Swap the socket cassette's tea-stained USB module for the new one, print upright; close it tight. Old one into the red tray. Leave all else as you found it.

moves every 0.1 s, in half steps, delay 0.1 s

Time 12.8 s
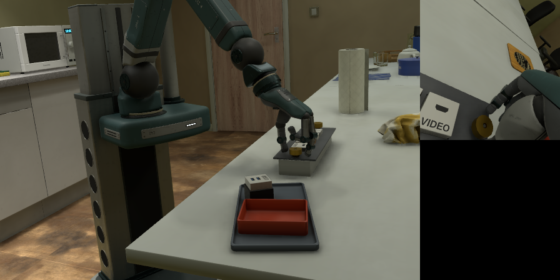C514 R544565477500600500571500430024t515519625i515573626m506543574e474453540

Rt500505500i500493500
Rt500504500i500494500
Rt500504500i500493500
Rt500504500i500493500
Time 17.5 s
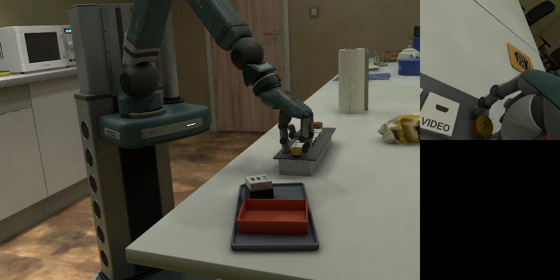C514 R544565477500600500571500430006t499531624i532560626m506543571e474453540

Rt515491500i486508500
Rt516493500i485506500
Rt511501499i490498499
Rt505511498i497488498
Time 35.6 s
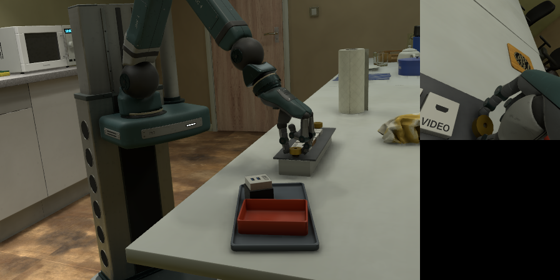C514 R544565477500600500571500430008t505529624i526561626m507544570e474453540

Rt496503500i503497500
Rt495500500i504500500
Rt496498500i505502500
Rt500496500i501504500
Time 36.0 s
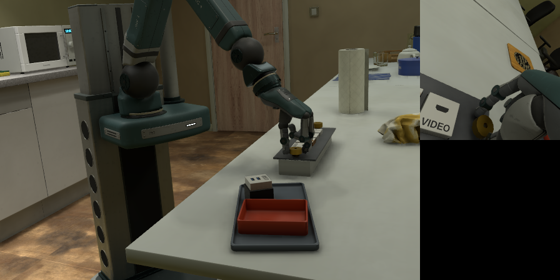C514 R544565477500600500571500430005t499532624i530559626m507544570e474453540

Rt507493500i494507500
Rt513492500i487508500
Rt515493500i485506500
Rt511498499i489501499
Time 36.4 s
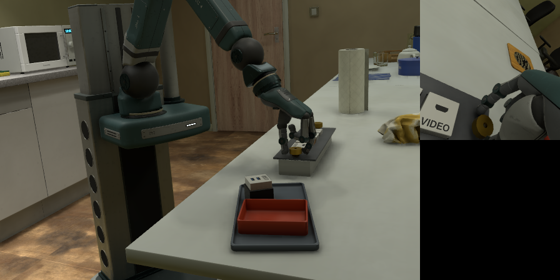C514 R544565477500600500571500430017t510524624i521568626m507544570e474453540

Rt506505499i495494499
Rt502511498i499489498
Rt501512498i501488498
Rt499510499i502490498
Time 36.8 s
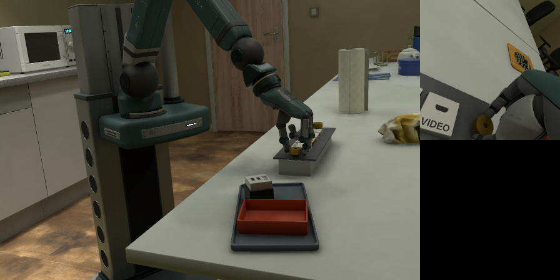C514 R544565477500600500571500430013t515526624i515564625m507544570e474453540

Rt498510499i503490498
Rt497510498i504490497
Rt496511498i505489497
Rt495512498i505488497
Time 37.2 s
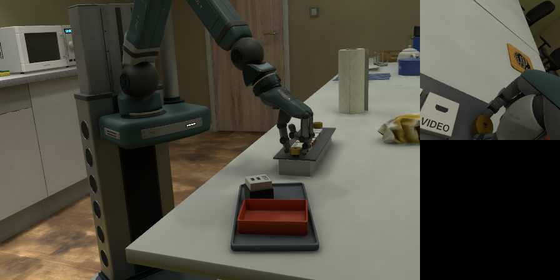C514 R544565477500600500571500430011t510527624i520563626m507544570e474453540

Rt496513498i505488497
Rt497514498i503487497
hold
Rt501513499i499488497
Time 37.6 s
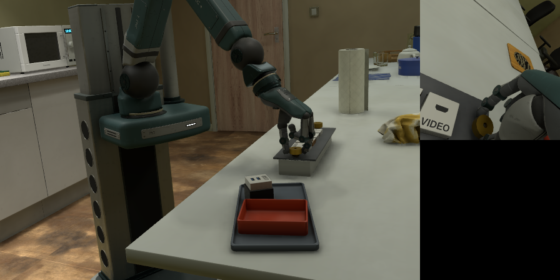C514 R544565477500600500571500430006t503531624i528560626m507544570e474453540

Rt496501500i503499500
Rt495499500i505502500
Rt497497500i502504500
Rt503494500i497506500
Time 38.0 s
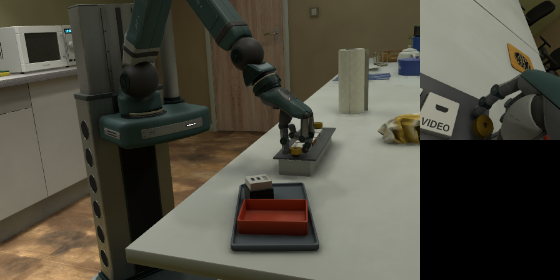C514 R544565477500600500571500430006t498531624i532560626m507544570e474453540

Rt510492500i489508500
Rt515492500i485507500
Rt513496500i487503500
Rt508502499i493497499
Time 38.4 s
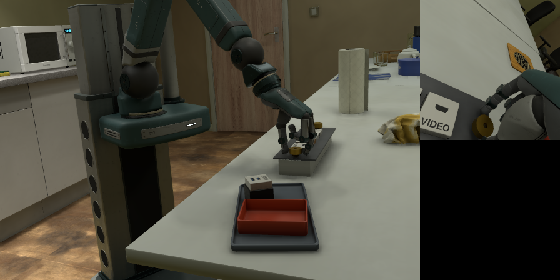C514 R544565477500600500571500430018t513523624i516568626m507544570e474453540

Rt504509498i498491498
Rt502512498i501488498
Rt499510498i502489498
Rt498510499
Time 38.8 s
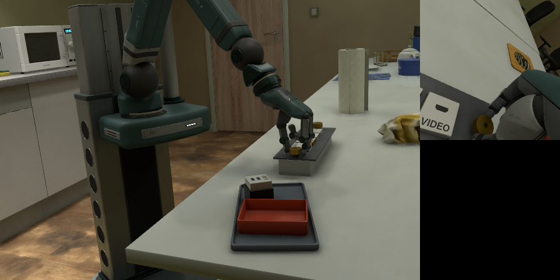C514 R544565477500600500571500430012t514527624i516564626m507544570e474453540

Rt497510498i503490497
Rt496511498i504490497
Rt496512498i505489497
Rt496513498i505488497
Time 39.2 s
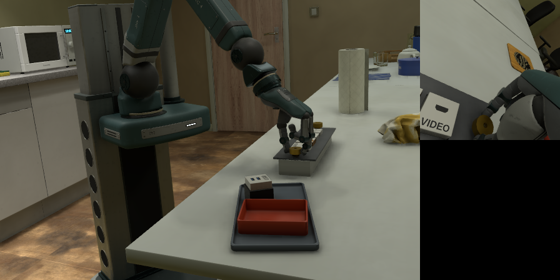C514 R544565477500600500571500430011t510527624i520563626m507544570e474453540

Rt497513498i504488497
Rt498514498i502487497
Rt500513499
Rt496503500i503498500
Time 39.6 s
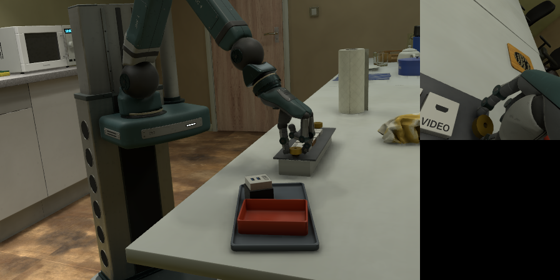C514 R544565477500600500571500430005t502531624i528559626m507544570e474453540

Rt495499500i504501500
Rt496498500i504502500
Rt501495500i500505500
Rt508493500i493507500
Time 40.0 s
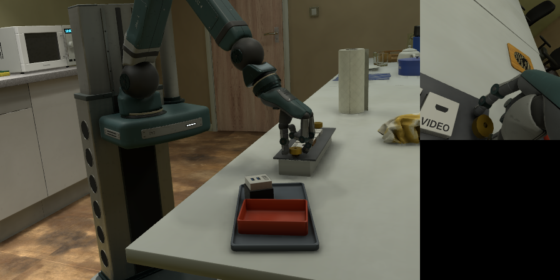C514 R544565477500600500571500430008t498530624i532561626m507544570e474453540

Rt514492500i486508500
Rt515494500i486505500
Rt510499499i490500499
Rt505506499i496493499
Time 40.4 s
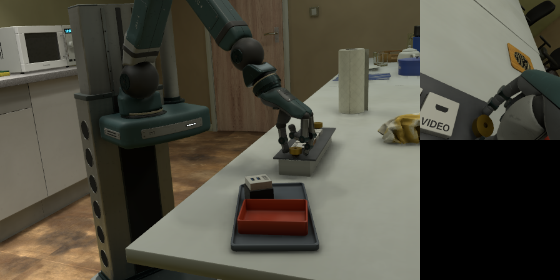C514 R544565477500600500571500430018t514523624i516568626m507544570e474453540

Rt502512498i500488498
Rt499511498i502488498
hold
Rt497510498i503490497
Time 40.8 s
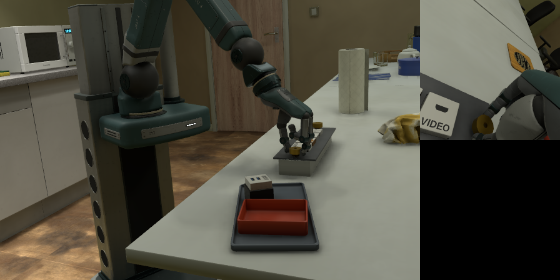C514 R544565477500600500571500430012t514527624i516564626m507544570e474453540

Rt497510498i504490497
Rt496511498i505489497
Rt496512498i505489497
Rt497513499i504488498
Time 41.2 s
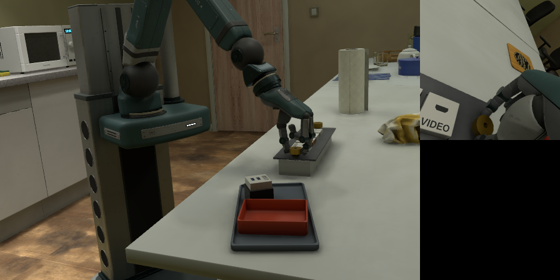C514 R544565477500600500571500430010t508528624i522563625m507544570e474453540

Rt498514499i503488498
Rt499513499i500488497
Rt496503500i502497500
R500502500t496500500i503500500
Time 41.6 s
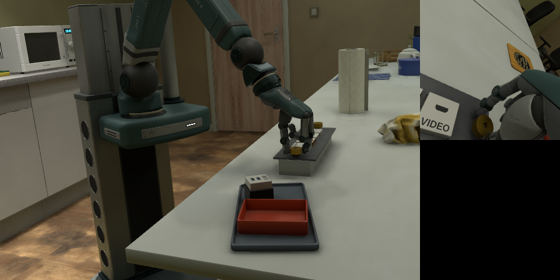C514 R544565477500600500571500430004t501532624i528559626m507544570e474453540

Rt495498500i504502500
Rt499497499i502503499
Rt505493500i496507500
Rt512492500i489508500
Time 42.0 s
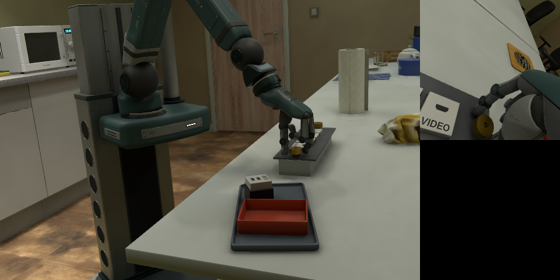C514 R544565477500600500571500430009t499529624i531562625m507544570e474453540

Rt515493500i485507500
Rt512497500i488502500
Rt507504499i494495499
Rt503510498i499490498
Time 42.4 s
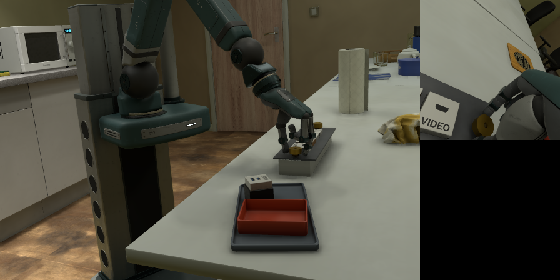C514 R544565477500600500571500430017t514524624i516567626m507544570e474453540

Rt502512498i501488498
Rt499510498
Rt498510498i503489497
Rt497510498i504489497
Rt496511498i505489497
